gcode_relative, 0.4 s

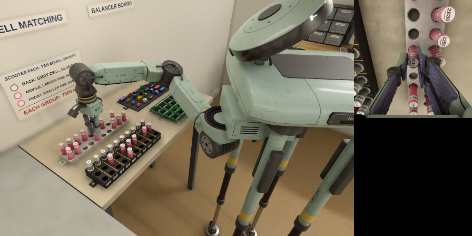R 711 -84 70, -1 0 -100, 85 -53 -1, 16. Base. Camera 390 609 668, -1 -80 -60, -100 -2 4

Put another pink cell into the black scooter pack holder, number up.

G91 G1 X-2.7 Y2.8 Z61.0 A0.0 B0.0 C0.0 S10.9
